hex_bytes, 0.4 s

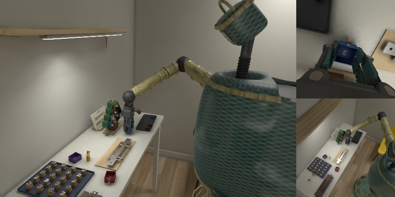R -114 676 1246, 0 100 0, -29 0 -96, 47. Base. Camera 722, 1 34 94, 100 -3 0

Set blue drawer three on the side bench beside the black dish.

7FE8038B78008008009E4800800800
